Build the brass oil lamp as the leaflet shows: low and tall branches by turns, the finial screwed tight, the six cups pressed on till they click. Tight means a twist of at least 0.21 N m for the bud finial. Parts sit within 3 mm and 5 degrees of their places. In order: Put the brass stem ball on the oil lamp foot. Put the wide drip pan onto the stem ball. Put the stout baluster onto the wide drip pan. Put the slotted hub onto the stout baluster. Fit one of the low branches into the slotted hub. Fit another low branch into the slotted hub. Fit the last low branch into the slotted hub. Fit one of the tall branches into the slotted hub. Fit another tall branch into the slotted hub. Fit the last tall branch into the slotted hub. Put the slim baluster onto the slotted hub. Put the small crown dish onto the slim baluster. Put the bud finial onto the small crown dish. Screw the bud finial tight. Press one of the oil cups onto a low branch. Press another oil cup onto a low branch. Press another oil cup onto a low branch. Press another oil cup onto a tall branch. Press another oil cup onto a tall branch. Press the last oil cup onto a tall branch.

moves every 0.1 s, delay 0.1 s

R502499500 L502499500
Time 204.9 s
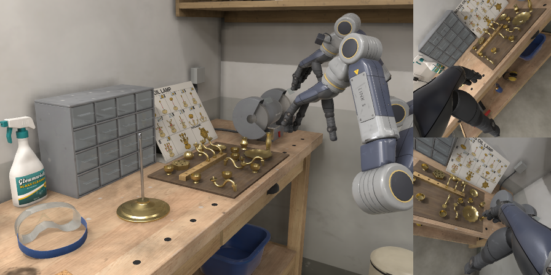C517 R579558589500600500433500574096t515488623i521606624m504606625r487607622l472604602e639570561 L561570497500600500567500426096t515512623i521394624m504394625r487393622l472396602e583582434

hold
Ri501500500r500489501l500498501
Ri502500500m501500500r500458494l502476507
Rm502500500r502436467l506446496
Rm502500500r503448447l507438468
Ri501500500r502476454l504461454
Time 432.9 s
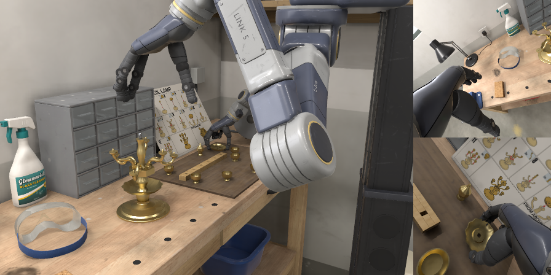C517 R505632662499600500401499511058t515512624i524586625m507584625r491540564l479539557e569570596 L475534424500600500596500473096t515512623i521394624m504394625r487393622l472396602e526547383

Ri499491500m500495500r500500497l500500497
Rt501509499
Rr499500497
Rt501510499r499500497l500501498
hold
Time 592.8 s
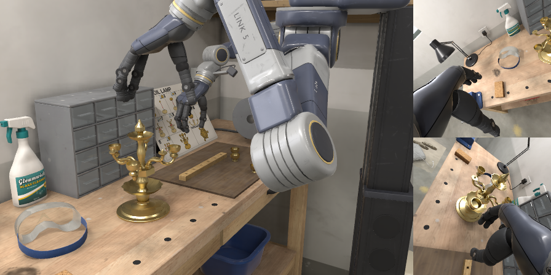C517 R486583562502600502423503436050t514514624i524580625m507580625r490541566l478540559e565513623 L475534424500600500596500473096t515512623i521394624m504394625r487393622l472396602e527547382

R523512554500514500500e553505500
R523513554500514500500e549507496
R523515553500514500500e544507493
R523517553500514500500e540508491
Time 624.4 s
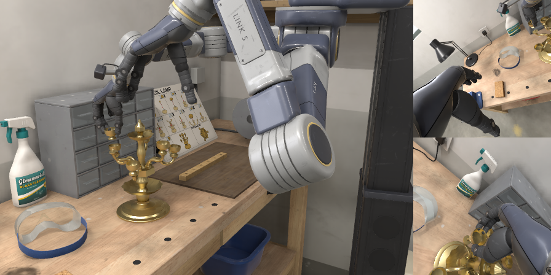C517 R430575511506600504415503553027t515522624i524564625m506564625r490543556l478542551e498519558 L475535424500600500596500473096t515512623i521394624m504394625r487393622l472396602e526547382

R502511502t500515497i499493498m500493497
hold
hold
R501499500
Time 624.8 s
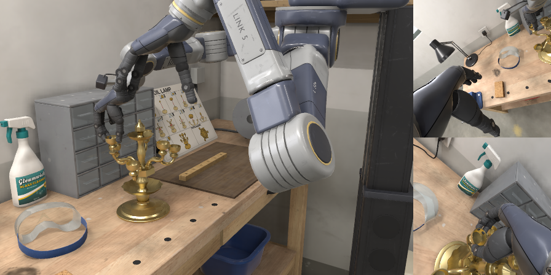C517 R430578511506600504415503553027t515522624i524564625m507564625r490543556l478542551e498521558 L475535424500600500596500473096t515512623i521394624m504394625r487393622l472396602e526547382

hold
hold
R501501502
R501502503501500500500
R501503503
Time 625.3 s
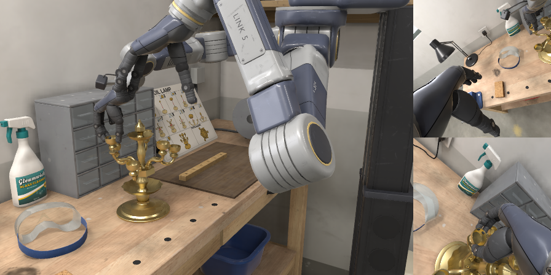C517 R430579511506600504415503553027t515522624i524564625m507564625r490543556l478542551e498522558 L475535424500600500596500473096t515512623i521394624m504394625r487393622l472396602e526547382

R501504502
R501505501
R502505501
R503505501
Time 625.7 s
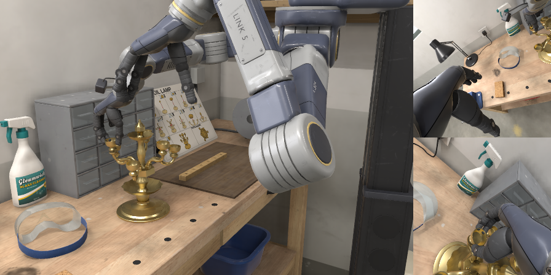C517 R430581512506600505415503553027t515522624i524564625m507564625r490543556l478542551e499523558 L475535424500600500596500473096t515512623i521394624m504394625r487393622l472396602e526547382

R502504501t502515497
hold
Rt502518496i498492498m499492497
Rt502520495i498491497m499491496
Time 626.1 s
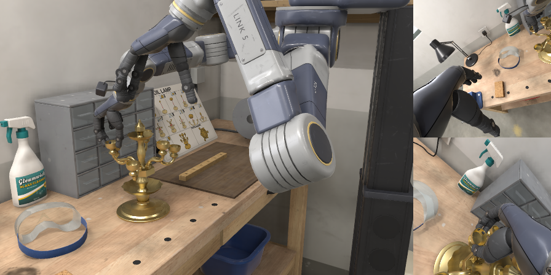C517 R430582512506600505415502553027t515522624i524564625m507564625r490543556l478542551e499523558 L475535424500600500596500473096t515512623i521394624m504394625r487393622l472396602e526547382

Rt503522494i498490497m499490496
Rt502517496i499492498m500493497
R502502501t501505499i500498499m500498499
Rt500499500i500501500m500501500
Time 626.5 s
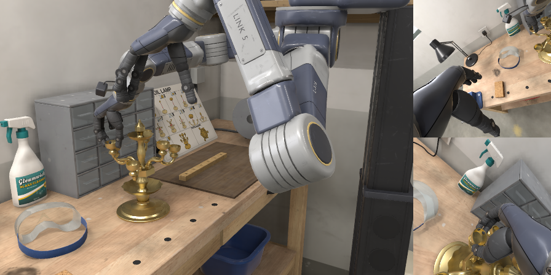C517 R430582512506600505415502553027t515522624i524565625m506564625r490543556l478542551e499523558 L475535424500600500596500473096t515512623i521394624m504394625r487393622l472396602e526547382

Rt500498500i500502500m500502500
Rt500497500i500503500m500503500
Rt500496500i500504500m500504500
R502497501t500492500i500510500m500511500r500500503l500498504
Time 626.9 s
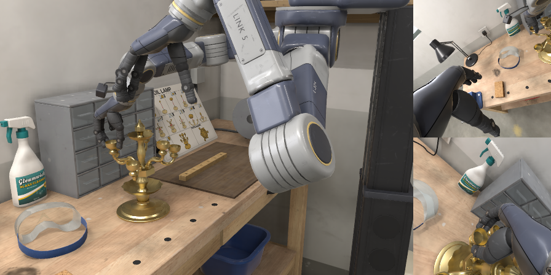C517 R430583512506600505415503553034t515519624i524568625m506567625r490543556l478542551e499524558 L475535424500600500596500473096t515512623i521394624m504394625r487393622l472396602e526547382

R502490500t500496500i500509500r500499504l500499503e499491500
R501481500t500499500m500508500r500498507l501498506
R500470500t500502500r500499504l501499504
R501462501r500501504l500500503
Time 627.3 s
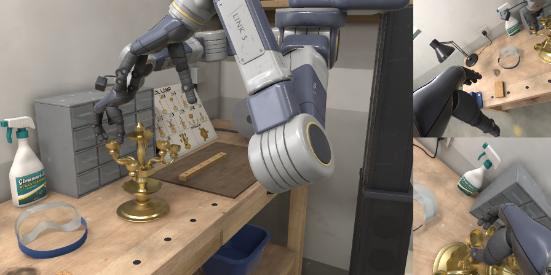C517 R430575511506600505415502553047t515515624i524577625m506577625r490541562l479539556e498519558 L475535424500600500596500473096t515512623i521394624m504394625r487393622l472396602e526547382

R501461501r500500502l500500502
R501466501r500500502l500500502
R502475501
R502484501r500499501e500490498
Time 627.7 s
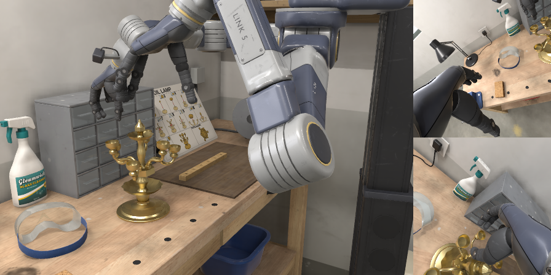C517 R430561511506600505415503553046t515516624i524577625m506577625r490541565l478539559e498513558 L475535424500600500596500473096t515512623i521394624m504394625r487393622l472396602e526547382

Rr500499501
R501498501
Rr500500501
Rr500500501
R502497501t500496500i500505500m500504500
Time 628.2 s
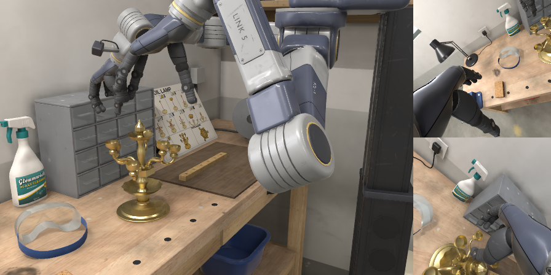C517 R429559511506600505415503553046t515516624i524577625m506577625r490540566l478539559e498511558 L475535424500600500596500473096t515512623i521394624m504394625r487393622l472396602e526547382

R502489501t500487500i500513500m500513500
R503478501t500486500i500514500m500514500
R509465503
R516457506m500504500e503476507
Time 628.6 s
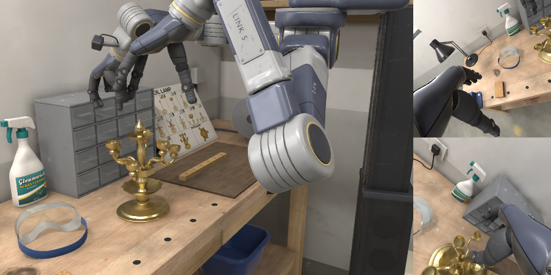C517 R430553512506600505415503553070t515504624i524589625m506590625r490540566l478539559e498507558 L475535424500600500596500473096t515512623i521394624m504394625r487393622l472396602e526547382

R524459509
R529467510
R524477509
R515486506
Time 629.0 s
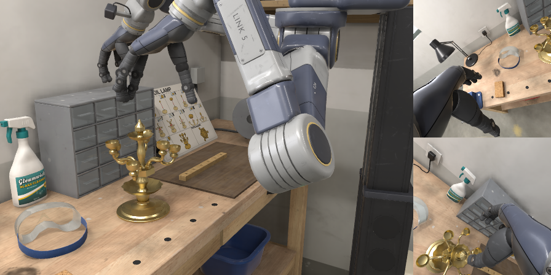C517 R440536515505600505415502553075t515501624i524591625m506592625r490540566l478539559e501499566 L475535424500600500596500473096t515512623i521394624m504394625r487393622l472396602e526547382

R507494503500500499500
hold
hold
hold
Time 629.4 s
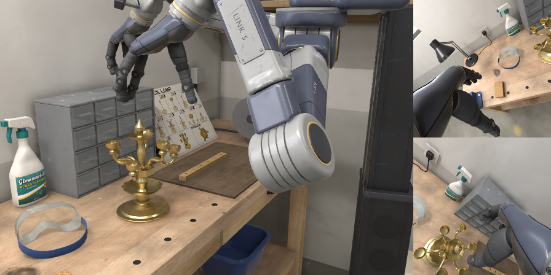C517 R442534516506600505415503553075t515501624i524591625m506592625r490540566l478539559e501499566 L475535424500600500596500473096t515512623i521394624m504394625r487393622l472396602e526547382

hold
hold
hold
hold
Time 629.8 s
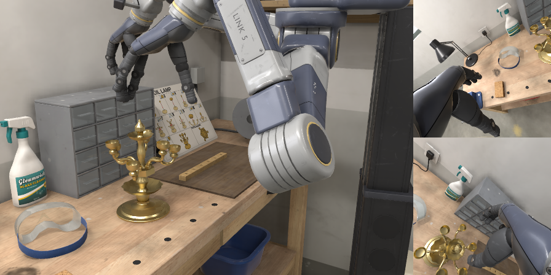C517 R442534516506600505415503553075t515501624i524591625m506592625r490540566l478539559e501499566 L475535424500600500596500473096t515512623i521394624m504394625r487393622l472396602e526547382

hold
hold
R502499501
hold
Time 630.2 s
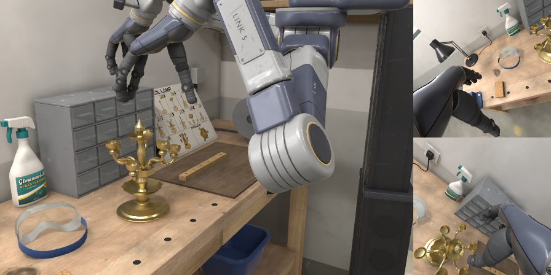C517 R442534516506600505415503553075t515501624i524591625m506592625r490540566l478539559e501499566 L475535424500600500596500473096t515512623i521394624m504394625r487393622l472396602e526547382

hold
hold
hold
hold
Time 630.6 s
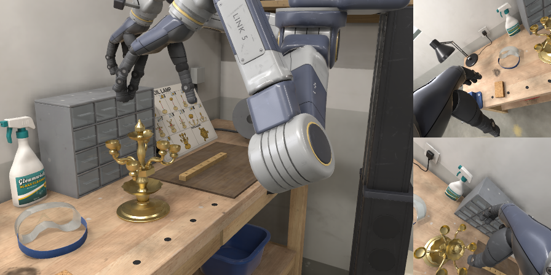C517 R442534516506600505415503553075t515501624i524591625m506592625r490540566l478539559e501499566 L475535424500600500596500473096t515512623i521394624m504394625r487393622l472396602e526547382

done
